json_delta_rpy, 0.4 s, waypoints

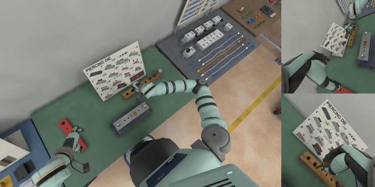R 499 -169 1017, 1 0 -100, 100 -2 1, 7, tips 13 30 104, 20 49 105, 5 49 105. L 380 222 1230, 0 0 -100, -87 50 0, 67, tips 13 0 104, 20 -79 105, 5 -79 105. Base. Camera 244 64 1844, 24 -27 -93, -60 -80 8

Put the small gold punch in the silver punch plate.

{"right": {"position": {"x": -79.2, "y": 98.0, "z": 19.7}, "rotation": {"roll": -0.3, "pitch": 0.5, "yaw": 28.1}, "grip": 0.00, "thumb": {"thumb_x": -0.3, "thumb_y": 7.6, "thumb_z": -2.2}, "index": {"index_x": -1.6, "index_y": -3.4, "index_z": -1.2}, "middle": {"middle_x": -0.1, "middle_y": -4.3, "middle_z": -2.0}}, "left": {"position": {"x": 0.5, "y": 0.0, "z": 0.3}, "thumb": {"thumb_x": 0.1, "thumb_y": 0.7, "thumb_z": 0.2}, "index": {"index_x": -0.5, "index_y": -0.6, "index_z": 0.0}, "middle": {"middle_x": -0.1, "middle_y": -0.4, "middle_z": 0.0}}, "base": {"forward": 0.0, "left": -0.1, "turn_left": 0.0}}
